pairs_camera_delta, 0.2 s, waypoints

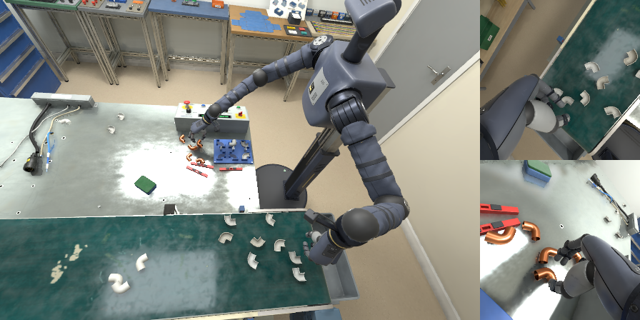R -250 -124 1201, -12 55 83, -93 22 -28, 34, tips 15 22 125, 24 71 125, 7 71 125, -10 40 66, -21 39 60. L 214 254 634, -4 8 100, 32 -94 9, 5, tips 15 -32 125, 16 -61 126, 6 -44 74, -10 -40 66, -22 -39 59. Base. Camera 1011, 13 -55 -83

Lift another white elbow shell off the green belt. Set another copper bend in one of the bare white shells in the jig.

R: position x=+0 y=+0 z=+0 grip=+1 thumb thumb_x=+0 thumb_y=+0 thumb_z=+0 ring ring_x=+0 ring_y=+0 ring_z=-1 little little_x=+0 little_y=+0 little_z=+0 | L: position x=+31 y=+52 z=+18 rotation rx=-7.2 ry=-4.6 rz=-13.2 grip=+1 thumb thumb_x=+0 thumb_y=+1 thumb_z=+0 index index_x=+0 index_y=+0 index_z=+0 middle middle_x=-1 middle_y=+0 middle_z=+0 little little_x=+0 little_y=+0 little_z=+0 | base forward=+0 left=+0 turn_left=+0.0
